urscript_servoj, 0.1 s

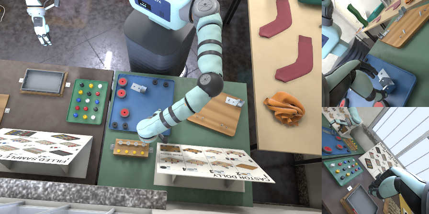R joints 46 104 -41 124 105 -35 13, 469 -299 219, 14 10 -98, 81 57 17, 0, tips 12 34 104, 18 42 105, 4 41 105. L joints 93 54 -107 73 164 -106 -111, 474 270 63, 0 0 -100, 98 18 0, 44, tips 12 -11 104, 18 -67 105, 3 -68 106. Torso joints 208. Base. Camera 731 374 1065, -31 -12 -94, -52 85 6
servoj([0.8069, 1.8137, -0.7176, 2.1608, 1.8303, -0.6172, 0.2281]) # right
rq_move(255) # right
set_thumb([0.012, 0.034, 0.104]) # right
set_index([0.018, 0.042, 0.105]) # right
set_middle([0.004, 0.041, 0.105]) # right
servoj([1.6215, 0.9487, -1.8716, 1.2773, 2.8693, -1.8495, -1.9344]) # left
rq_move(117) # left
set_thumb([0.012, -0.011, 0.104]) # left
set_index([0.018, -0.067, 0.105]) # left
set_middle([0.003, -0.068, 0.106]) # left
set_torso([0.208])
set_base([0.000, 0.000, 0.0000])

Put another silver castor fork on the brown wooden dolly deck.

servoj([0.8064, 1.8113, -0.7186, 2.1600, 1.8273, -0.6174, 0.2293]) # right
set_thumb([0.013, 0.038, 0.103]) # right
set_index([0.017, 0.039, 0.105]) # right
set_middle([0.004, 0.040, 0.105]) # right
servoj([1.5750, 0.9452, -1.8122, 1.2628, 2.8374, -1.8717, -1.9111]) # left
rq_move(116) # left
set_base([0.000, 0.000, 0.0001])
